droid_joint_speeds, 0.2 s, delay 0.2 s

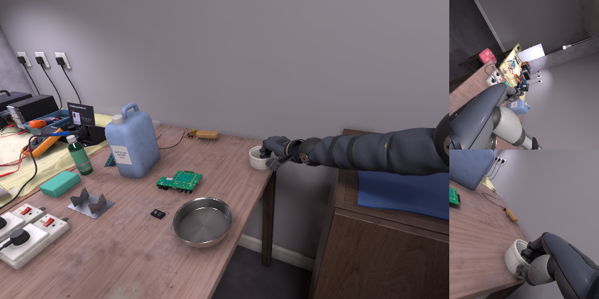R joints 24 17 37 33 -15 1 11, 565 -603 38, 33 -30 -89, 72 -53 45, 2, tips 16 39 124, 21 58 125, 4 54 125, -13 61 121, -28 53 109. L joints 11 15 -16 114 -135 35 -91, 570 49 449, 30 -94 17, -92 -24 31, 96, tips 15 12 123, 21 -106 124, 4 -106 125, -13 -107 122, -28 -104 102. Torso joints 858. Camera 382 35 492, 40 -75 -52, -90 -43 -7

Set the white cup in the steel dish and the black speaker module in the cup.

[-0.36, -0.04, -0.36, 0.90, 0.25, -0.61, 0.20, 1.00, 0.000, 0.000, 0.000, 0.002, -0.005, -0.005, 0.000, 0.000, 0.000, 0.000, 0.000, 0.000, 0.000, 0.000, 0.000, -0.01, 0.01, 0.01, 0.02, 0.01, 0.00, 0.00, 0.00, 0.000, 0.000, 0.000, 0.000, 0.000, 0.000, 0.000, 0.000, 0.000, 0.000, 0.000, 0.000, 0.000, 0.000, 0.000, 0.000]
